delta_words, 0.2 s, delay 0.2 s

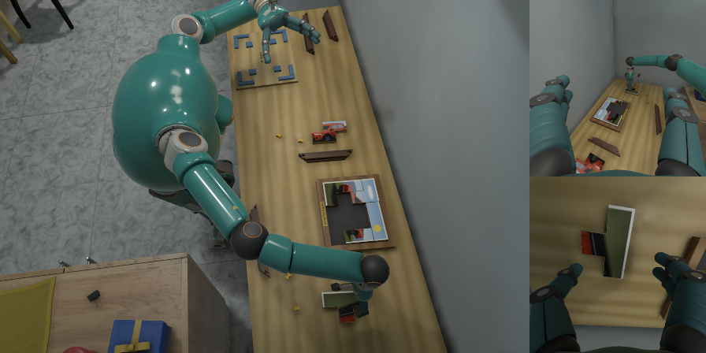R 174 1150 239, -8 100 -1, -22 -1 98, 101, tips 0 -60 146, 12 59 147, -12 59 146. L 21 756 814, 44 15 -89, -90 6 -43, 126, tips 0 75 145, 12 -74 147, -12 -74 147. Base. Camera 1228, -6 87 48, 100 7 0

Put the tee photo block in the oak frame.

R left 14 down 16 near 27 tipaway 1 cw 10 tipright 5 open 1t500500500i500500500m500500500 L right 0 tipaway 0 B500500500
